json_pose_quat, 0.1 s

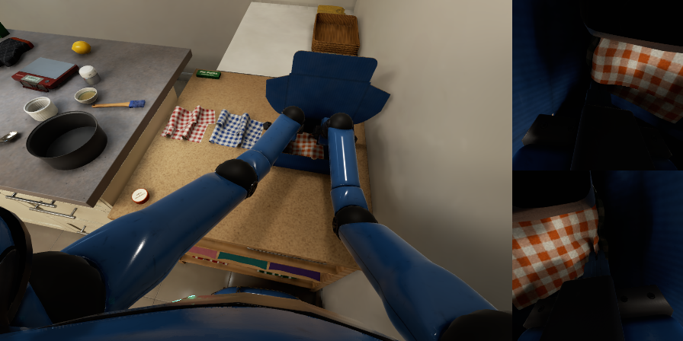R 758 -172 39, 54 8 -84, 84 -8 53, 2. L 766 -54 39, 52 -5 -85, -85 8 -53, 2. Base. Head 7 56. Camera 101 9 731, 55 7 -83, 12 -99 0
{"right": {"position": [0.758, -0.172, 0.039], "rotation": [0.164, 0.698, 0.658, 0.232], "gripper": 0.002}, "left": {"position": [0.766, -0.054, 0.039], "rotation": [0.183, -0.648, 0.710, -0.204], "gripper": 0.002}, "base": [0.000, 0.000, 0.000], "head": [0.120, 0.979]}

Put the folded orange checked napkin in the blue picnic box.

{"right": {"gripper": 0.000}, "left": {"position": [0.766, -0.055, 0.039], "gripper": 0.000}}
